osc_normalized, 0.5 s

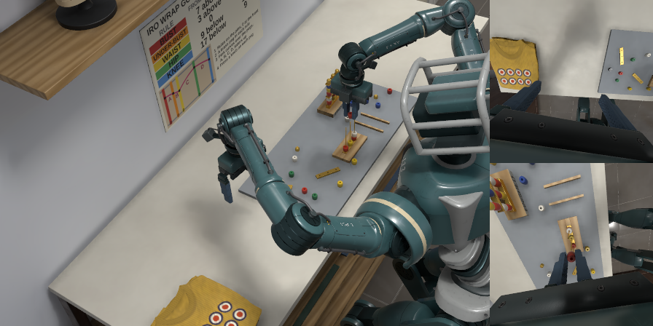R 417 -125 961, 1 0 -100, -99 -15 -1, 16. L 390 342 1087, 0 0 -100, 0 -100 0, 110. Base. Camera -439 1055 2289, 52 -46 -72, -73 -68 -10

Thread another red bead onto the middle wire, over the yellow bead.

[0.004, 0.005, -0.314, 0.000, 0.000, 0.000, 1.00, 0.000, 0.000, 0.000, 0.000, 0.000, 0.000, -1.00, 0.000, 0.000, 0.000]
